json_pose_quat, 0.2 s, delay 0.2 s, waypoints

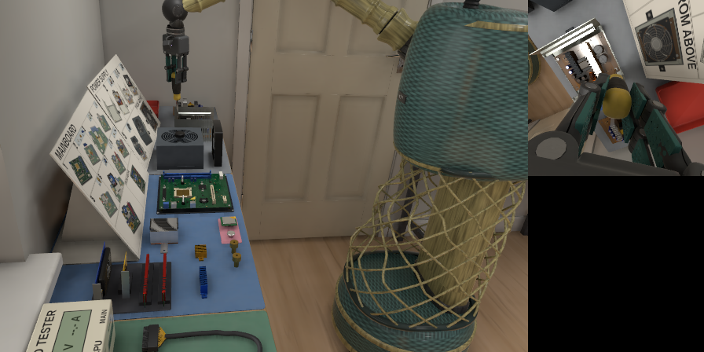R 936 -286 207, -1 0 -100, 79 -61 0, 28. Base. Camera 808 1332 638, -12 -88 -45, -99 10 7
{"arm": {"position": [0.936, -0.286, 0.207], "rotation": [0.001, -0.897, -0.442, 0.004], "gripper": 0.028}, "base": [0.000, 0.000, 0.000]}

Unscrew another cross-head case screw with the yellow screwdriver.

{"arm": {"position": [0.934, -0.286, 0.208], "rotation": [-0.002, -0.976, -0.216, 0.004], "gripper": 0.000}}
